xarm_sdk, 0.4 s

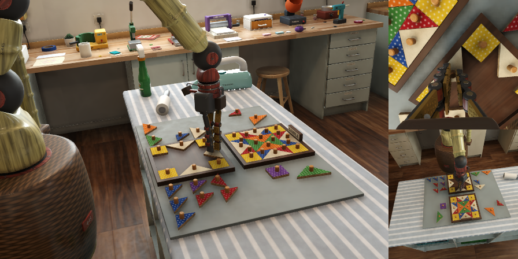R 514 263 47, 0 -1 -100, -39 -92 1, 9. Base. Camera 684 -797 597, -19 89 -42, 98 17 -7
arm.set_servo_cartesian([514.1, 263.2, 47.4, 179.5, -0.1, -22.7])
arm.set_gripper_position(55)
base.move(0.0, 0.0, 0.0)

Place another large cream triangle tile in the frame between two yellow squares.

arm.set_servo_cartesian([514.4, 263.2, 47.3, 179.6, -0.2, -22.7])
arm.set_gripper_position(146)
base.move(0.1, 0.0, 0.0)
